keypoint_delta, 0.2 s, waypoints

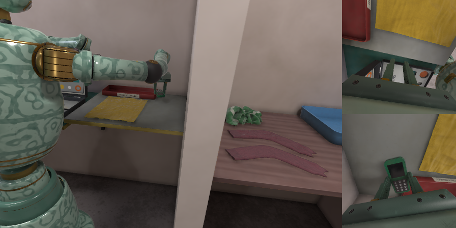R -44 371 1101, -3 99 16, -97 1 -26, 45. L -445 325 1041, 0 100 0, -10 0 -99, 24. Base. Camera 499, 3 42 91, 100 -7 0

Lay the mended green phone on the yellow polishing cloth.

R452503480474501509500500477 L500500500
